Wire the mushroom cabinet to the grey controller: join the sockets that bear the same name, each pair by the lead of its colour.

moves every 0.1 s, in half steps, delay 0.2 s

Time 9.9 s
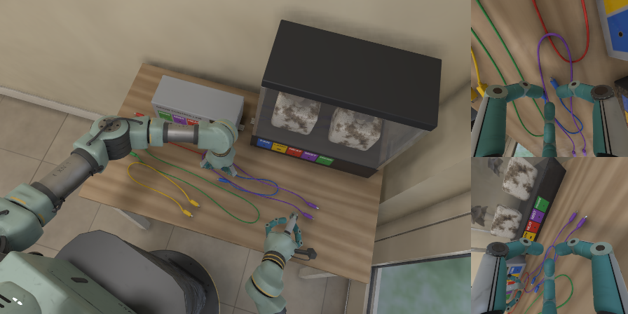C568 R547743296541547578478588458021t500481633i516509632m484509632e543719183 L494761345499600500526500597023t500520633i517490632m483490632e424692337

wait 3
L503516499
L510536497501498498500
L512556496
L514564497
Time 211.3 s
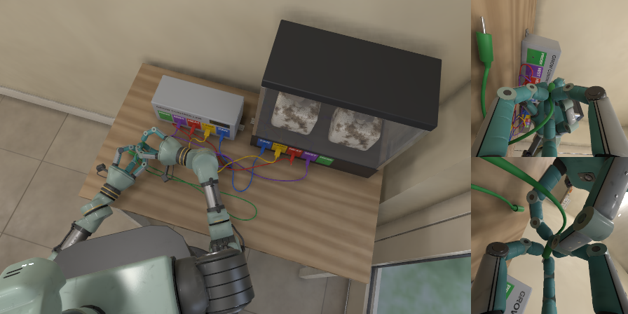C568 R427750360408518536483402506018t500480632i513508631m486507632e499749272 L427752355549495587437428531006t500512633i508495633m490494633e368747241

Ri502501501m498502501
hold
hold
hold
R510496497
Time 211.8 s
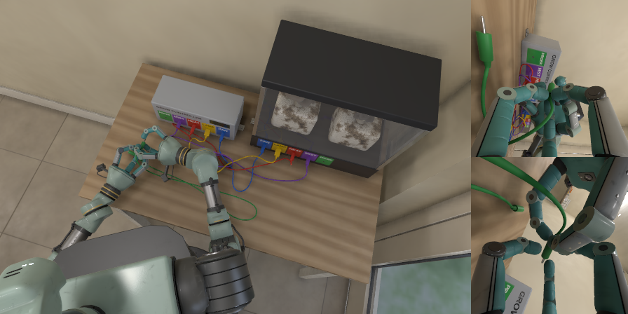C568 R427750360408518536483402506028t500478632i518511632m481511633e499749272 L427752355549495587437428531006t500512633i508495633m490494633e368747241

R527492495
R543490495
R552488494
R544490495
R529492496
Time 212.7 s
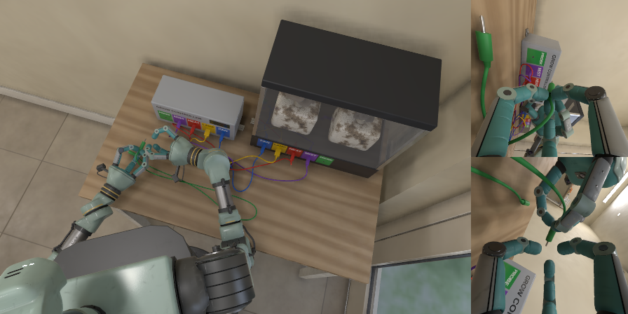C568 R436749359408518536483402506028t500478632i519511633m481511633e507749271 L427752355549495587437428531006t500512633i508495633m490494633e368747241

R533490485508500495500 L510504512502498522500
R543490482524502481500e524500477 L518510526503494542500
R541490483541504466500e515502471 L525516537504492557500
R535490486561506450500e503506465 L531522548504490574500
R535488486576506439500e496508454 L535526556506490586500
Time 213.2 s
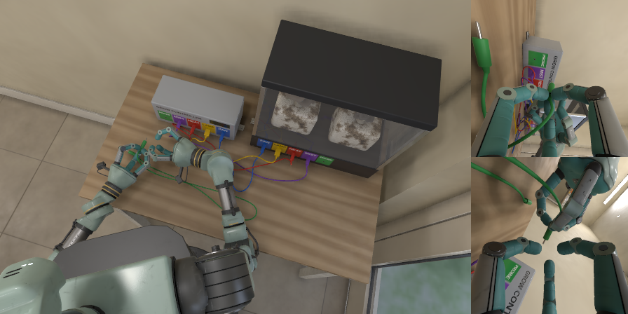C568 R442748357410521538475403496028t500478632i519511633m481511633e510749267 L430754359547502588451418528006t500512633i508495633m490494633e371747244

R538488484586506430500e491508445 L536526558506490588500
R541488483590506425500e488508440 L532526557505490577500e569494556
R541488483586502419500e493506446 L529524554502492556500
R541488483580500413500e495504456 L523522553502494535500
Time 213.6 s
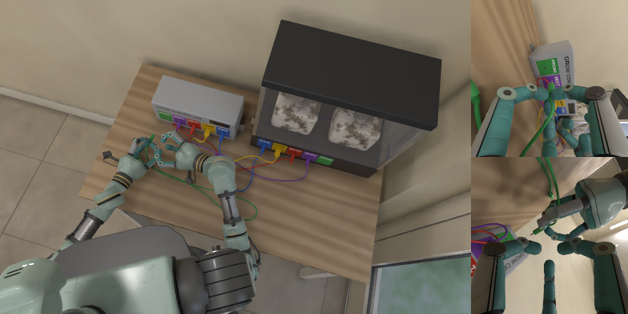C568 R448747356422532554442430458028t500478632i519511633m481511633e510750259 L435760368536519591493403523006t500512633i508495633m490494633e379746253

R540486485574496406500e500502466 L518518549
R540488485570494400500e502500471 L514514544
R540488485566494399500e506500472 L509508527
R540488485561492395500e509498476
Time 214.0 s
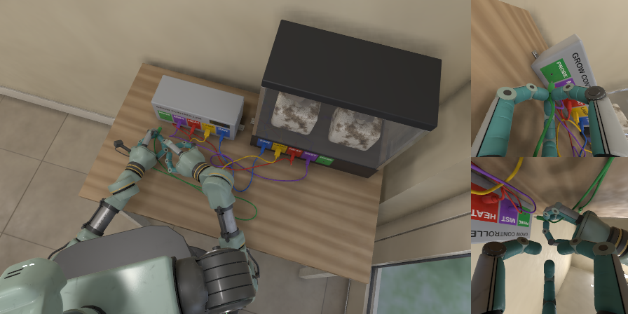C568 R456745354440541569422490438028t500478632i519511633m481511633e510751252 L438764377531524592507403522006t500512633i508495633m490494633e388744260

R540488485553488392500e513498488
R540488485544486388500e516496504
R540490485535486389500e518498515 Lt500485488i481511482m519511482
R537490486529488394500e516498519 L498498499
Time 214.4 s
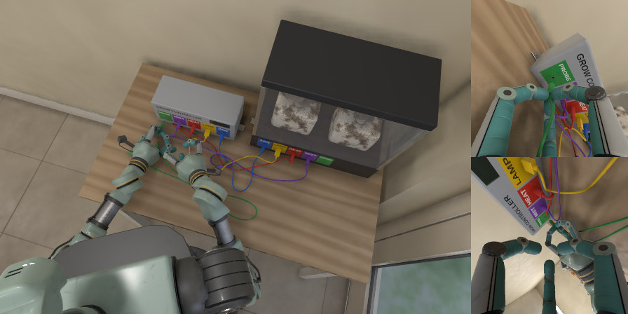C568 R462744352460546579436548440028t500478632i519511633m481511633e512750249 L439764379531524592507403523006t500512633i508495633m490494633e389744262

R534490489525488405500e516498519
R527490491520490418500e517496517
R520492493515492437500e515496512
R514494492510496457500e512496509
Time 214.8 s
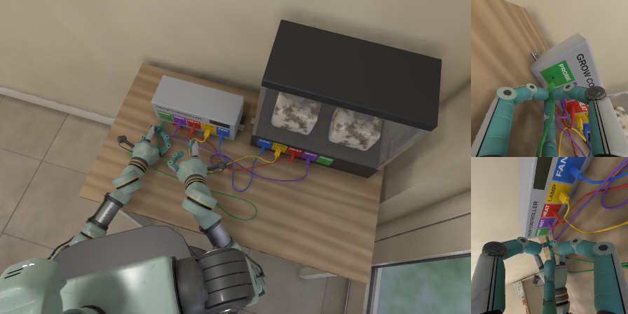C568 R469743350484549586485585449028t500478632i519511633m481511633e515750251 L439764379531524592507403523006t500512633i508495633m490494633e389744262

R508496495507498475500e507498505
hold
hold
hold
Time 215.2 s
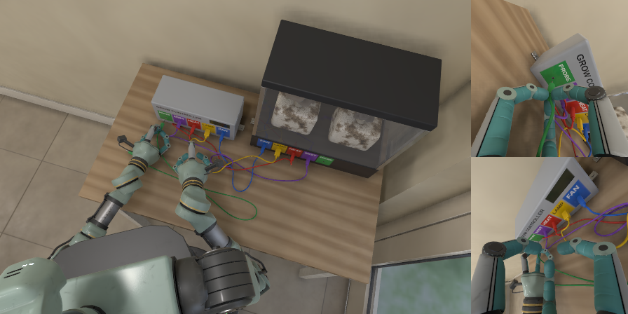C568 R472742350492547588504588454028t500478632i519511633m481511633e517749252 L439764379531524592507403523006t500512633i508495633m490494633e389743262

hold
hold
hold
R499498497
L497496497
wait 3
L502498507
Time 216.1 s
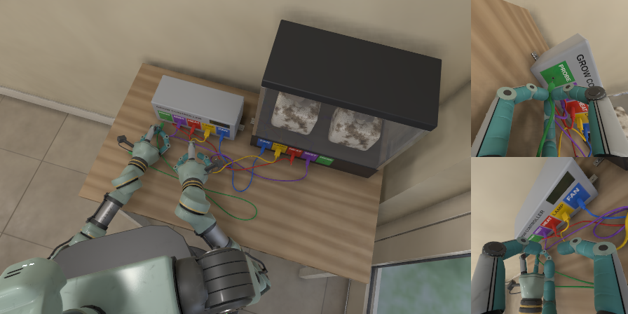C568 R472743350492547588504589454028t500478632i519511633m481511633e517749252 L439764379531524592507403523006t500512633i508495633m490494633e389744262

L504498517
L505498521500502500500
L506498519
L504500517
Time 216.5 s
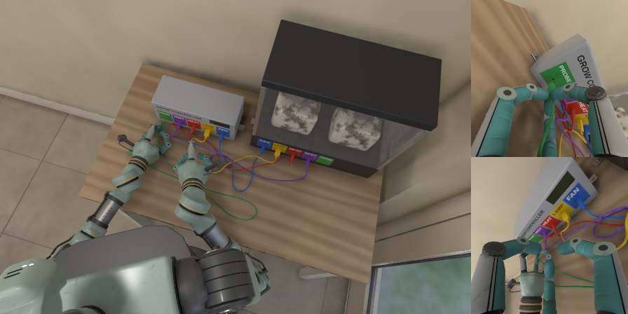C568 R472743350492547588504589454028t500478632i519511633m481511633e517749252 L439764382531524592507403523006t500512633i508495633m490494633e390743264

L505502515
L502500511
L502498507
hold
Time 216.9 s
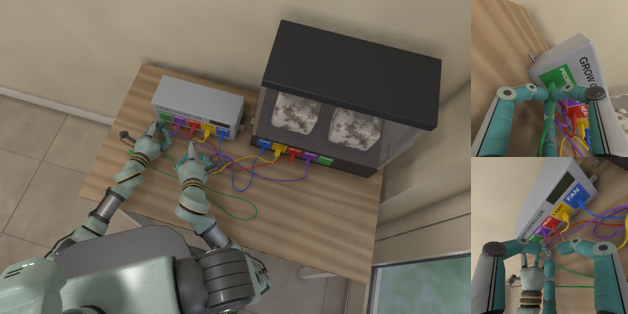C568 R472743350492546588504589454028t500478632i519511633m481511633e517749252 L440765383532524592507403523006t500511632i508494634m491493633e391741267

hold
hold
L503496510
L506494519
L507492526
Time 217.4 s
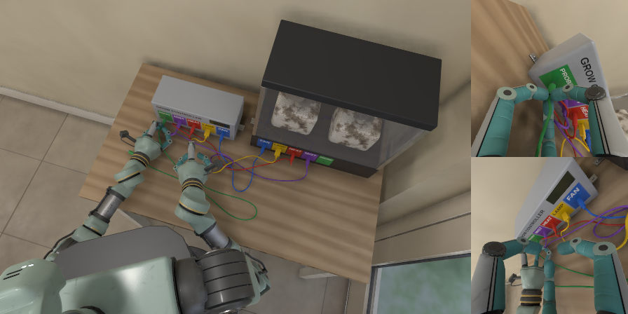C568 R472743350492547588504589454028t500478632i519511633m481511633e517749252 L440765384531524592507403523006t500511631i509494634m490492634e391741267

L507490526
L507484526t500486492
L507482526
L508482524
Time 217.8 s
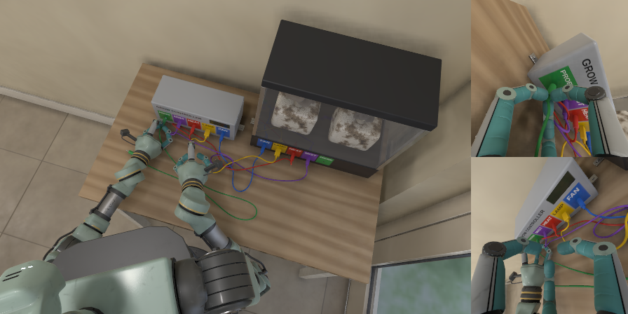C568 R471742349492546588504589454028t500478632i519511633m481511633e517749252 L440765385531525592508403523007t500510630i509493633m490491633e392740269

hold
hold
hold
hold
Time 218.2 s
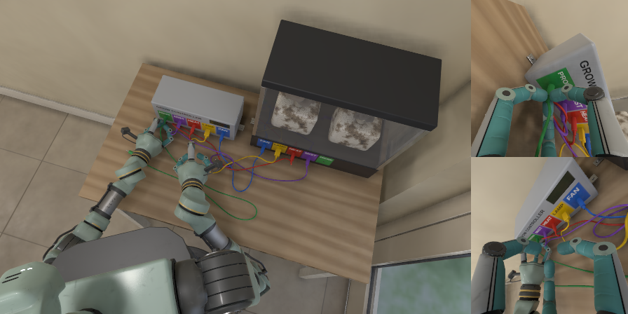C568 R471742349492546588504589454028t500478632i519511633m481511633e517749252 L441764386532525592508403524007t500509631i508492633m489491633e392739270

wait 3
L502490511
L499494504
L497498497
L496500492
L496502492
hold
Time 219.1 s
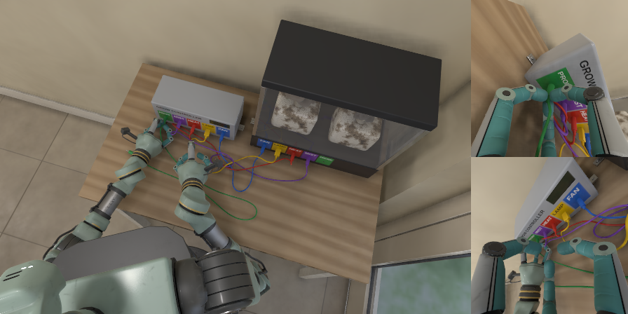C568 R472743350492547588504588454028t500478632i519511633m481511633e517749252 L441765386532524592508403523006t500509631i508493633m489491634e392740269

hold
Lt500486490i481513481m520514481
hold
hold
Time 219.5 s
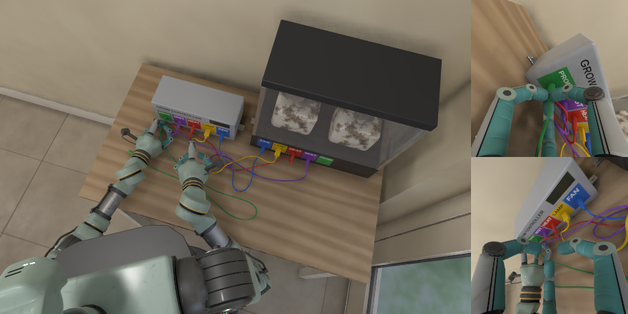C568 R472743350492547588504589454028t500478632i519511633m481511633e517749252 L441765386532524592507403523006t500510632i508494634m490492634e392740269

Lt500488491i483511483m518512482
Lt500498495i494505491m508506490
Lt500509499i507497497m495499496
Lt500513501i512494499m490496498
Lt500512502i513493502m489494501
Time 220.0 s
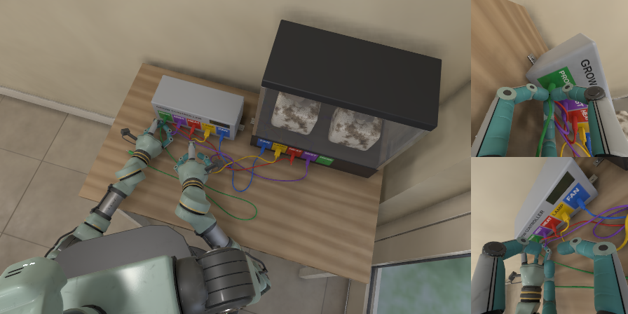C568 R472743350492547588504588454028t500478632i519511633m481511633e517749252 L441765386531524592507403523010t500515631i510494630m488493631e392740269

L500494496500500500500t500506501i507496502m493496502
Lt500501500
hold
hold
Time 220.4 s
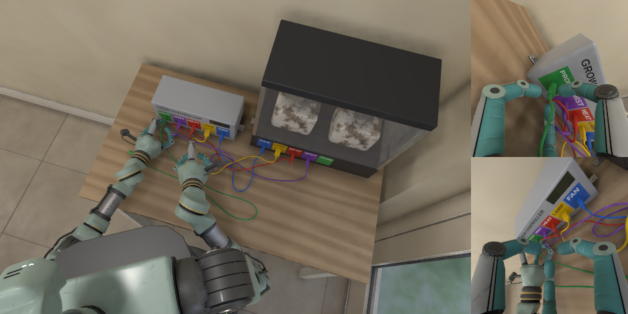C568 R472743350492547588504589454028t500478632i519511633m481511633e517749252 L440765385531524592507403523030t500523633i520489632m480488632e392741268

hold
L497494490
L493488478
L489478462m500501500
L483464444497500501500
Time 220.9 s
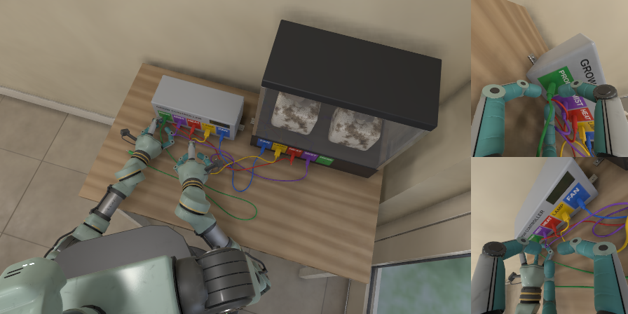C568 R472743350492547588504589454028t500478632i519511633m481511633e517749252 L440764384531524592508403523030t500523633i520489633m480488633e391741267

L480446428493500502500
L475430414488500504500e433512458
L475424407483500504500
L476426412483500504500m500499500
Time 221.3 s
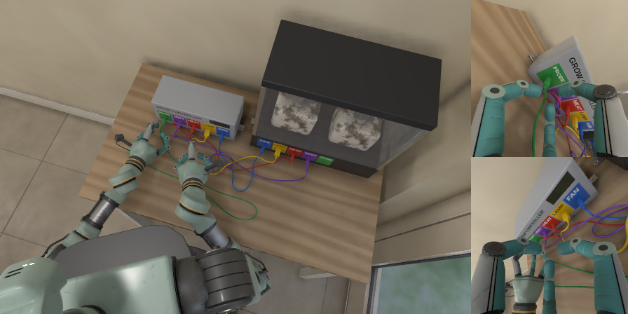C568 R472743350492547588504589454028t500478632i519511633m481511633e517749252 L437757374531527591509404526030t500523633i520489633m480489633e382743261

L481436425486500503500
L485450443490500503500
L491466462493500502500
hold
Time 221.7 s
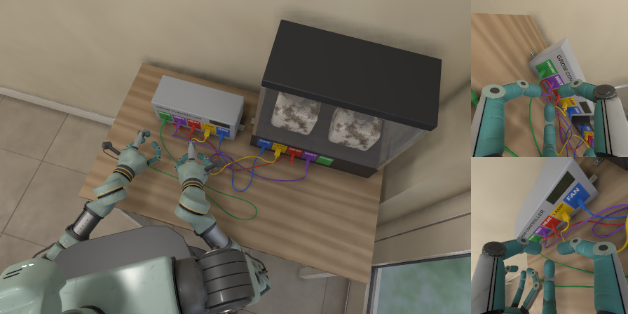C568 R472743350492547588504589454028t500478632i519511633m481511633e517749252 L433746360530536588511407535030t500523633i520489633m480488633e375744256

L497492490
hold
hold
hold
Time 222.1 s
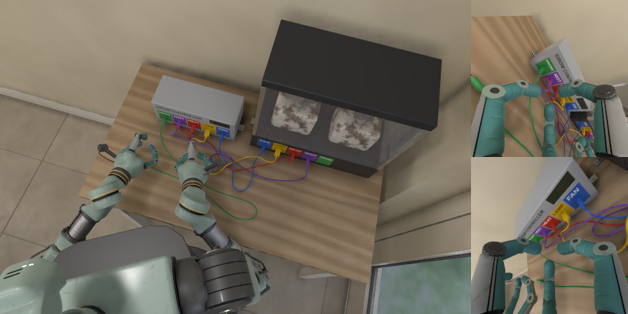C568 R472743350492547588504589454028t500478632i519511633m481511633e517749252 L433745359530537588511407536030t500523633i520489633m480488633e374744255

B500500499
B499500492
B497501480
B494502464
B492502449
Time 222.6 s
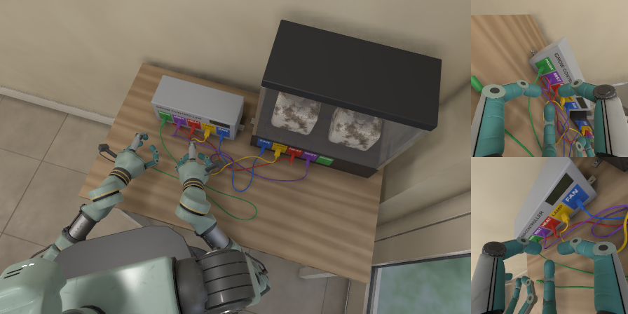C568 R476743348495547588502588453028t500478632i519511633m481511633e517749250 L437745359533538587512407536030t500523633i520489633m480488633e374744256

B490503437
B489503429
B488504424
B487504422
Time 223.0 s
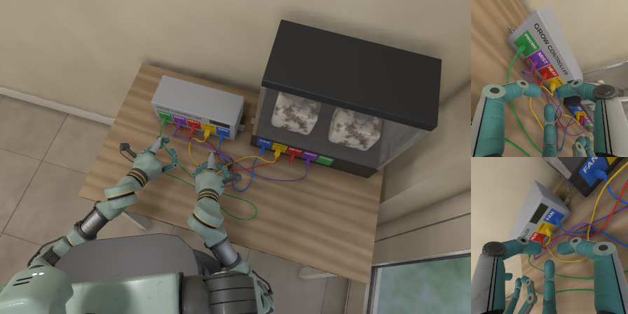C568 R497743337511547588494589454028t500478632i519511633m481511633e520749234 L461745354548537579518407533030t500523633i520489633m480488633e379744264

B488504423
B489503428
B490503436
B491502448
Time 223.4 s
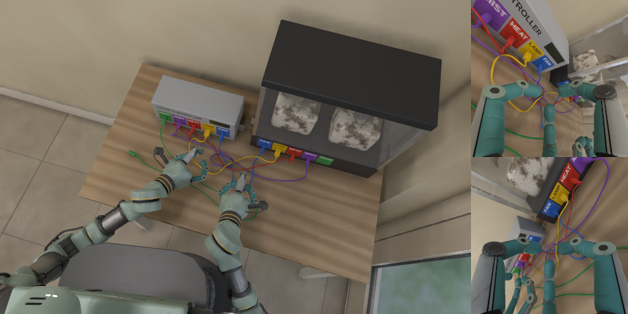C568 R518743319529546584484589456028t500478632i519511633m481511633e519749214 L486745343563537568525407528030t500523633i520489633m480488633e388744272

B494502462
B497501477
hold
R497498501
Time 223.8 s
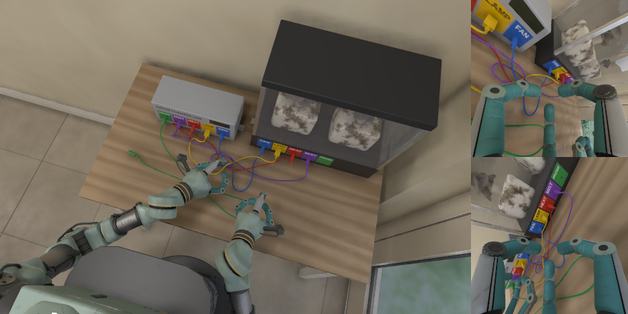C568 R526743309537546580480589458028t500478632i519511633m481511633e517749203 L497745336570537561527407525030t500523633i520489633m480488633e394744276

hold
hold
hold
R501496513500496500500 L482500508497496503500t500497500i498501500m502501500
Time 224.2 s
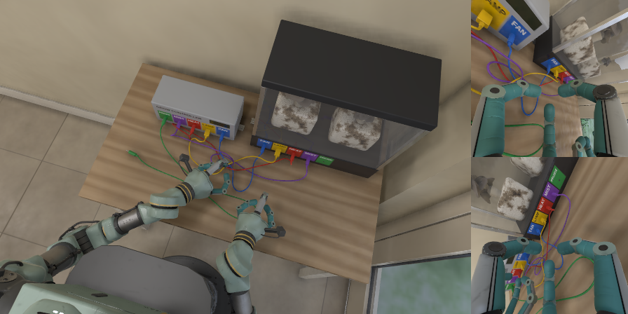C568 R526743310537547580480589458028t500478632i519511633m481511633e517749203 L497745337570537561527407526030t500523633i520489633m480488633e394744276

R502496535500490500500 L464506523493490506500t500498499i497502498m503502498
R506496562500482500500 L432512545488484510500t500494497i491505495m509505495
R507498577500478500500 L408520562482478513500t500499499i497501499m502502499
R508498576500478500500 L389524574479472516500t500494497i492504496m507505496e462488522
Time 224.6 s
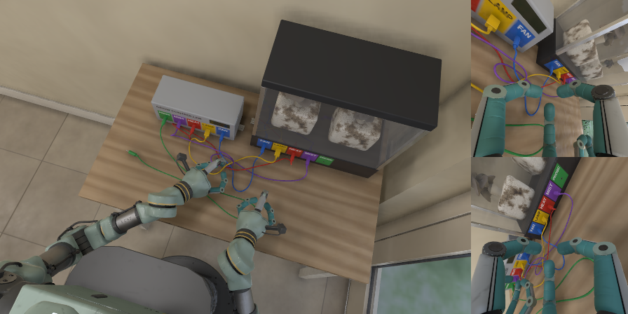C568 R526743316532547582483588457028t500478632i519511633m481511633e520749206 L490747341565543563529410531019t500519631i514492630m485491630e392744277

R505496560500482500500 L380526581477470517500t500502502i504498503m497498503e466486523
R504496536 L375526583476468519500t500502502m497498503e469484527
L373526582476468519500e470480534
L376526579478468519500e474478535
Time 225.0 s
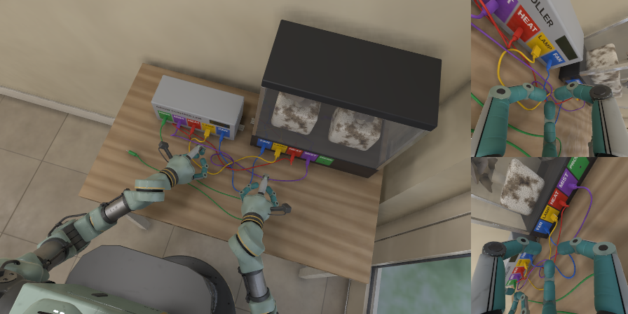C568 R527743326525547585487588455028t500478632i519511633m481511633e529746215 L473751353551555566531416546020t500519632i515491631m485491631e385742281

L386524575478472518500e478476535
L408518562482476514500
L433512543486482510500
L461506524
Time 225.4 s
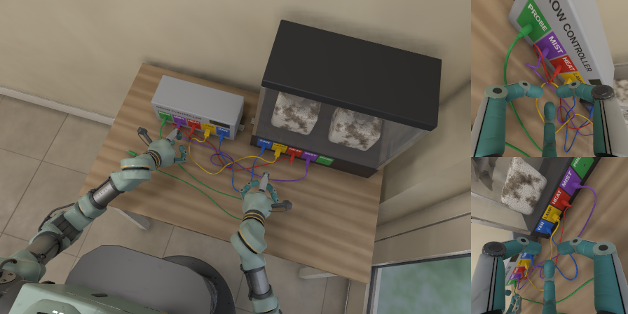C568 R527742326524547585487588455028t500478632i519511633m481511633e529746215 L454756366534567565530426560023t500520632i517490632m483490632e381738286

hold
R499496497
hold
hold
